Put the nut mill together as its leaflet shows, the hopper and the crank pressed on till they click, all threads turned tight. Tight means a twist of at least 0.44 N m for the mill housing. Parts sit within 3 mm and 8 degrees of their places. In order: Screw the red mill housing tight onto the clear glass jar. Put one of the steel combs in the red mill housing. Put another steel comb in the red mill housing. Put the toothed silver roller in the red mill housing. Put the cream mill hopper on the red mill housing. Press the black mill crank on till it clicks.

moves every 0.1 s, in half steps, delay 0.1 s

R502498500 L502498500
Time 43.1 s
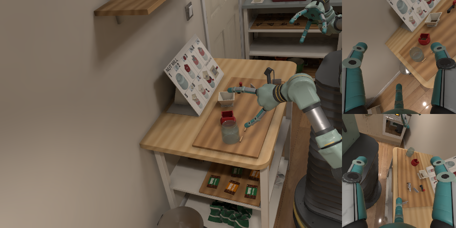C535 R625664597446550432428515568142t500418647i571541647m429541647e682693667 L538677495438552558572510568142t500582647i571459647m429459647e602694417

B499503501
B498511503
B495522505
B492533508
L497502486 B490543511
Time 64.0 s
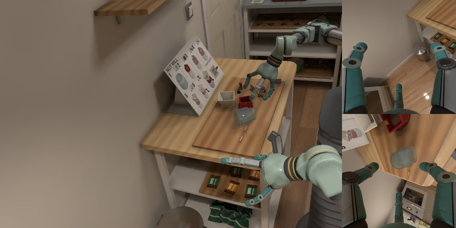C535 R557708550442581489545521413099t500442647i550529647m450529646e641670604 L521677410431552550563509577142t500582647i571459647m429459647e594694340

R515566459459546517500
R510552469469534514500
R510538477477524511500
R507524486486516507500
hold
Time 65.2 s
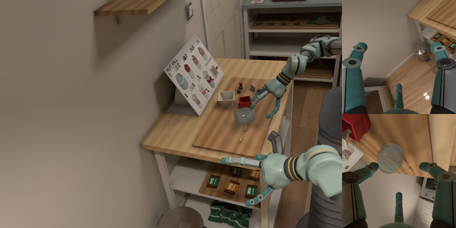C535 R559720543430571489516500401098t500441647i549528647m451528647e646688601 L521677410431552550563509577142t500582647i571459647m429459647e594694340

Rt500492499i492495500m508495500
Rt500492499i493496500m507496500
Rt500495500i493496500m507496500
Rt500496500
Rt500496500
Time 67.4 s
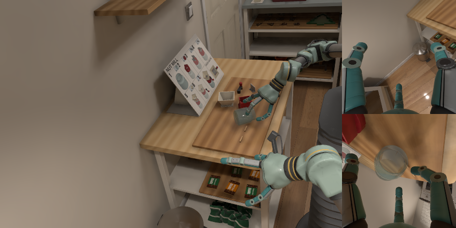C535 R551727543431571488517500401100t500403639i533519647m467519647e643693598 L521677410431552550563509577142t500582647i571459647m429459647e594694340

R476524496
R482518499
R488514501t500501500
hold
Rt500501500
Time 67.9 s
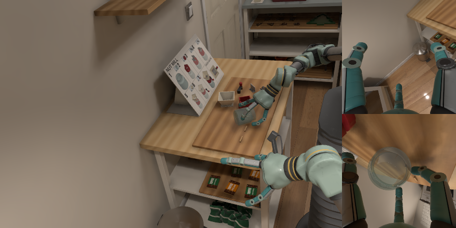C535 R546732542431571488517500401102t500399637i533519647m467519647e640696596 L521677410431552550563509577142t500582647i571459647m429459647e594694340

hold
R502498500
Rt500499500
hold
Rt500512507i492495500m508495500
Ri494497502m505497502
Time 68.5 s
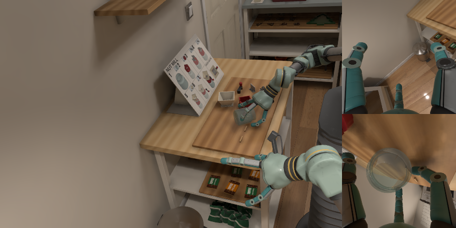C535 R545733542431571488517500401102t500399637i533519647m467519647e639697596 L521677410431552550563509577142t500582647i571459647m429459647e594694340

Ri494497502m505497502
Rt500509504i494497502m506497502
Rt500509503i492496500m507496500
Rt500509503i491495499m509495499
Rt500508502i491494498m509494498
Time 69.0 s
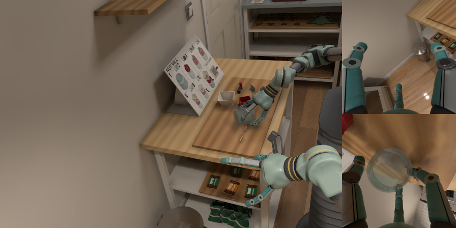C535 R545733542431571488517500401078t500416646i524514649m475514649e639697596 L521677410431552550563509577142t500582647i571459647m429459647e594694340

Rt500509501i491494497m509495498
Rt500509501i491493497m509494498
Rt500511502m509494498
Rt500516503m507494498
Rt500520503i493493497
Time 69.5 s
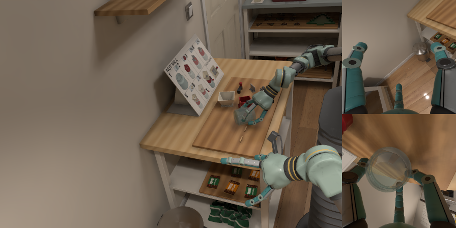C535 R545733542431571488517500401064t500424646i519512649m482512649e639697596 L521677410431552550563509577142t500582647i571459647m429459647e594694340

Rt500523503m505493497
Rt500524503i494492497
hold
hold
hold
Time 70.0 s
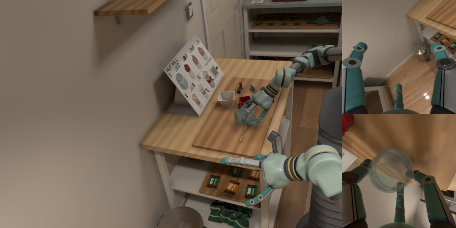C535 R545733543430571488517500401063t500430648i519516650m481516650e639697596 L521677410431552550563509577142t500582647i571459647m429459647e594694340

R502498498
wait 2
R502486498
R502474498504498500500
R498458496514488497500
R495448492526474496500
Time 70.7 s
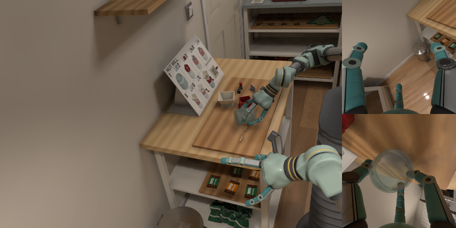C535 R545732542431571488517501402064t500431648i519517650m481516650e639696596 L521677410431552550563509577142t500582647i571459647m429459647e594694340

R489448489541462493500
R487456485549454491500
R485468485553450489500
R485474485555448489500
R485478487555448489500
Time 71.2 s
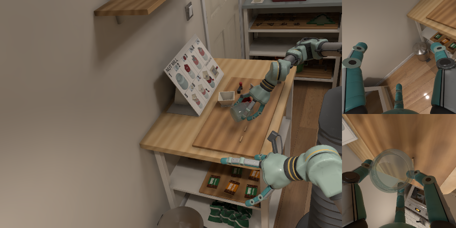C535 R543724540437578491542524413064t500431648i519517650m481517650e629686596 L521677410431552550563509577142t500582647i571459647m429459647e594694340

R485482489555448489500e439456478
R485484489555448489500
R485488489555448489500
R485490491557448490500
R483490491557448490500
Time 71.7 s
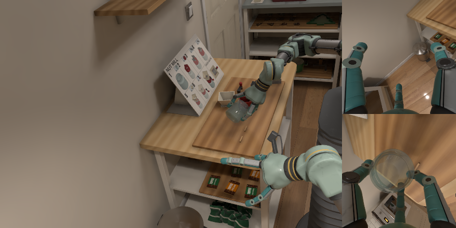C535 R540722538445583500570546445064t500431648i519517650m481517650e618677592 L521677410431552550563509577142t500582647i571459647m429459647e594694340

R482490493557448490500
R482492493555448489500
R480494493555450489500
R478496493555448489500
R478498493555448489500
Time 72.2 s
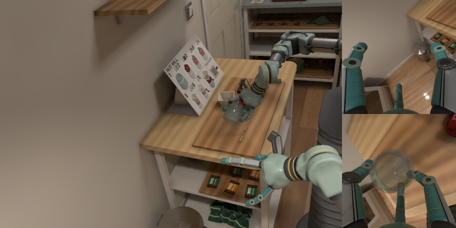C535 R536722536449585513585552491064t500432648i519517650m481517650e608670586 L521677410431552550563509577142t500582647i571459647m429459647e594694340

R478500495555448491500
R476500494555448491500
R476502492555448491500
R476504492557448490500
R474506492557448490500
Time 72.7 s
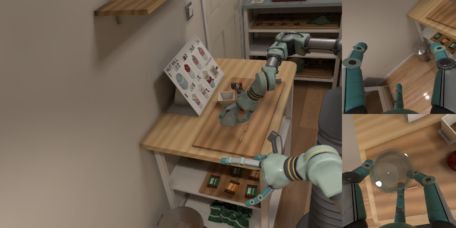C535 R531722536448581526583541538064t500432648i519518650m481517650e601666580 L521677410431552550563509577142t500582647i571459647m429459647e594694340

R472508492557448490500
R472510492555450491500
R473512490553450491500
R475514490549454491500
R479514491543460493500
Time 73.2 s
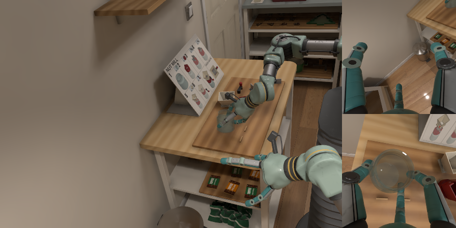C535 R525724534443574536566515574064t500431648i519517650m481517650e595666573 L521677410431552550563509577142t500582647i571459647m429459647e594694340

R484512493532468494500e487514479
R488508495524476496500
R492506496518482497500
hold
hold
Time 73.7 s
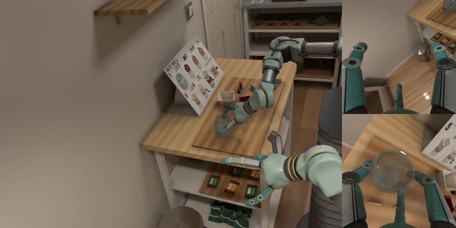C535 R521727533439569539551496586064t500431648i519517650m481517650e592667569 L521677410431552550563509577142t500582647i571459647m429459647e594694340

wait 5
R504494502
hold
hold
hold
hold
R504502500500500500500
R504506500
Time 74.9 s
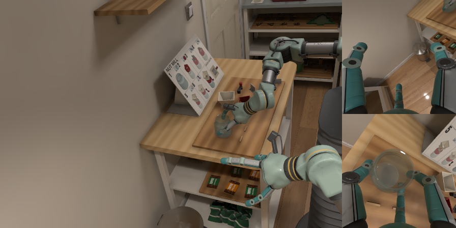C535 R521727533438568539550495587064t500431648i519517650m481517650e592667569 L521677410431552550563509577142t500582647i571459647m429459647e594694340

R504510500
R502512500
R502512500
R502512500498500500500
R504510500
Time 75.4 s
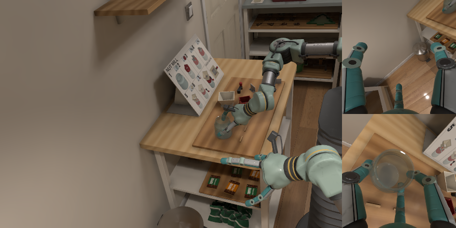C535 R521729533439568539550495587064t500431648i519517650m481517650e592669568 L521677410431552550563509577142t500582647i571459647m429459647e594694340

R504508500
R504508500
R504506500500500500500
R502504500
R502504500
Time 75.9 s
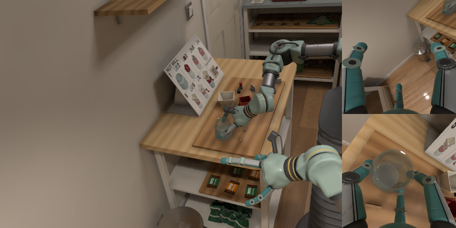C535 R521732533439569539550495587064t500431648i519517650m481517650e592670568 L521677410431552550563509577142t500582647i571459647m429459647e594694340

R502504500
R504504500
hold
hold
R504496500
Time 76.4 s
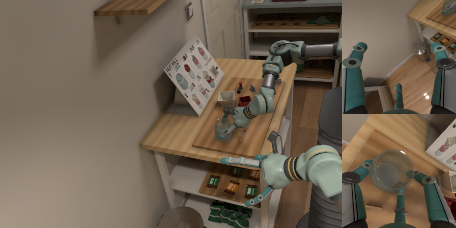C535 R521733533439569539550495587064t500431648i519517650m481517650e592671568 L521677410431552550563509577142t500582647i571459647m429459647e594694340

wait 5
Rt500492499i508505500m492505500
Rt500497501i508504500m492504500
hold
Rt500497500i508504500m491505500
Rt500494499i506501499m494501499
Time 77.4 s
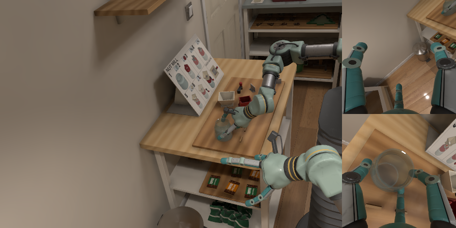C535 R521733533439569539550495587076t500428649i525521650m475520650e592671568 L521677410431552550563509577142t500582647i571459647m429459647e594694340

Rt500493498i505499498m495499498
Rt500493498i504497498m497497498
Rt500494498i502497498m498498498
Rt500495499
Rt500496499
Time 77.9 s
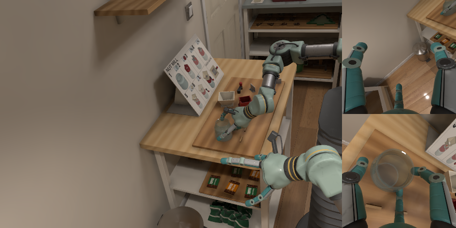C535 R521733533439569539550495587088t500419646i532520648m468520647e592671568 L521677410431552550563509577142t500582647i571459647m429459647e594694340

Rt500496499
Rt500495498
Rt500495498
Rm500499500
R504496500t500498499
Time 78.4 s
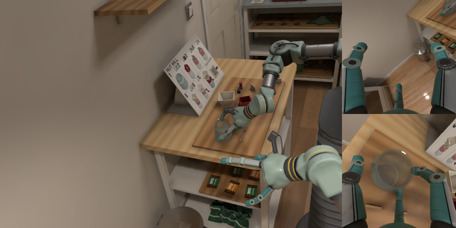C535 R521733533439569539550495587093t500411644i532519647m468519647e592671568 L521677410431552550563509577142t500582647i571459647m429459647e594694340

R510490501
R520482497t500499500
R533468492
R543456483
R550446477t500501500
R554442471
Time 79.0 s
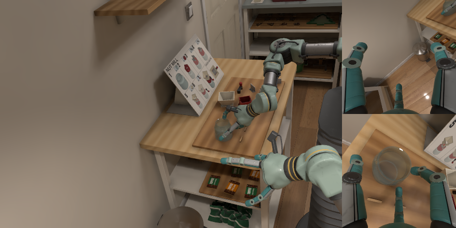C535 R525729532439569539550495587094t500409643i532519647m468519647e592668569 L521677410431552550563509577142t500582647i571459647m429459647e594694340

R550442471
R546450473
R531464482
Rt500499500
R510490497
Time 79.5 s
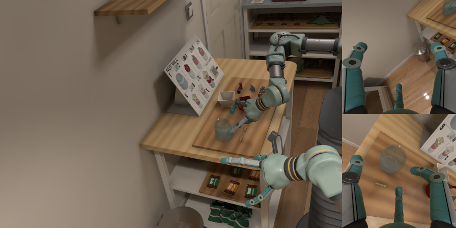C535 R533720527439569539550495587094t500410643i532519647m468519647e591660568 L521677410431552550563509577142t500582647i571459647m429459647e594694340

hold
hold
Rt500501500
R504494504498500500500t500510503i523513500m477513500
R507484518492504496500t500521503i526515500m474515500
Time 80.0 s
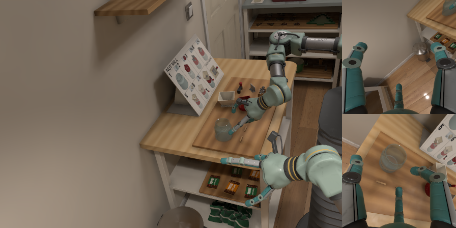C535 R534719526439569539550495587094t500410644i532519647m467519647e591659568 L521677410431552550563509577142t500582647i571459647m429459647e594694340

R512470539485510491500
R522450572471520484500t500514501
R530436602457530475500t500506500
R538436629448538469500e599464606
R541448645444544464500
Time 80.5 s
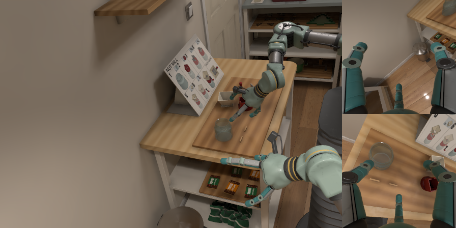C535 R537712537449579534558503581118t500433647i558533647m442533647e597654576 L521677410431552550563509577142t500582647i571459647m429459647e594694340

R545476651442550460500
R542502653445552458500
R541530645451550459500
R538550633458546459500
R531556608468538466500
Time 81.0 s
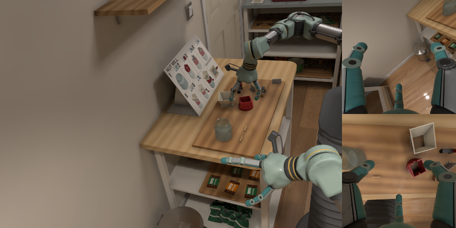C535 R546711564481597513583509556118t500433647i558534647m442533647e616652593 L521677410431552550563509577142t500582647i571459647m429459647e594694340

R527554586476532472500
R520544563483524479500
R517534547489518485500
R510520529
hold
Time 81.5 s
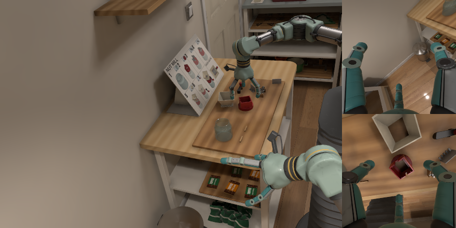C535 R550721579499600501592501539118t500433647i558534647m442533647e620657596 L521677410431552550563509577142t500582647i571459647m429459647e594694340

hold
R504500502
hold
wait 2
R504510500t500505500i497498500m503498500
R504524500i496498500m504498500
